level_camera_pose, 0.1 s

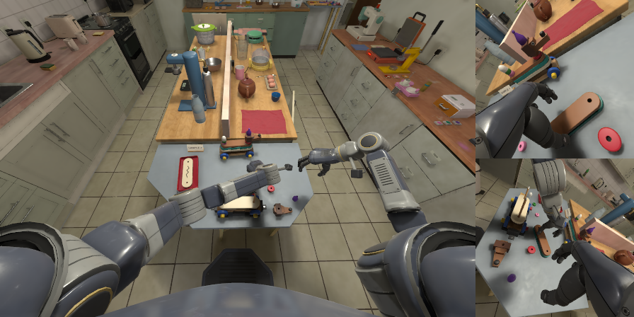R 314 591 352, -1 100 -1, -93 0 38, 63, tips 15 8 124, 23 86 125, 7 86 125, -10 40 66, -21 39 60. L 100 717 403, 0 100 0, 28 0 -96, 73, tips 15 -3 125, 24 -90 125, 6 -90 125, -10 -40 66, -22 -39 59. Base. Head 0 54. Camera 794, 0 82 58, 100 0 0
R578648338499600499407500538063t500500500i500500500m500500500r500500500l500500500 L525679351500600500528500404073t500500500i500500500m500500500r500500500l500500500 B500500500 E500500

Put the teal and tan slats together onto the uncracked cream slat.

R581660339500600500403500523063m500501500l499500499 L527684351500600500538500407073
